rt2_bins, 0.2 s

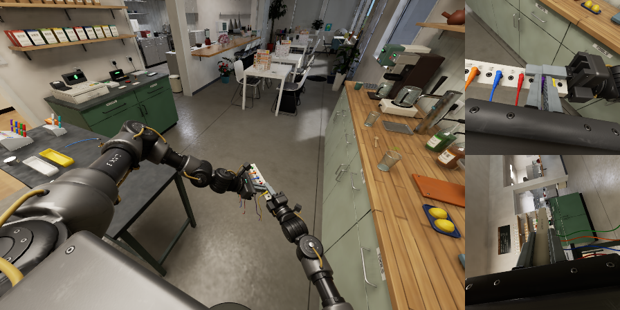R 616 82 118, 71 71 1, 0 0 -100, 19. L 582 93 145, 53 -69 -50, -79 -62 1, 6. Head 24 41. Camera 127 35 726, 69 31 -66, 41 -91 0

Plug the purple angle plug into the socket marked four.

0 128 128 128 128 128 128 255 129 127 132 129 128 128 255 128 128
